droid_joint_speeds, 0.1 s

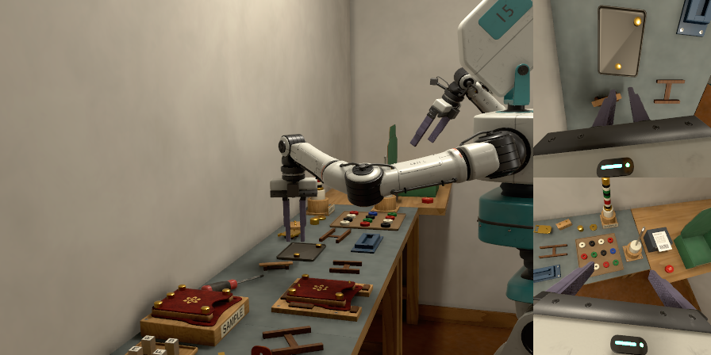R joints 77 64 -34 122 -102 111 49, 462 -330 1132, 57 -3 -82, -6 -100 0, 128. L joints 74 42 -58 71 -108 105 -35, 559 337 921, 0 0 -100, -85 -53 0, 29. Torso joints 340. Base. Camera -331 1575 1338, 61 -77 -16, -79 -62 -4

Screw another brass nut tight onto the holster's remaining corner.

[0.01, -0.01, 0.00, 0.00, 0.00, 0.01, 0.01, 0.00, 0.09, -0.42, -0.07, -0.38, -0.14, -0.07, 0.45, 0.78, 0.000, 0.000, 0.000, 0.00]
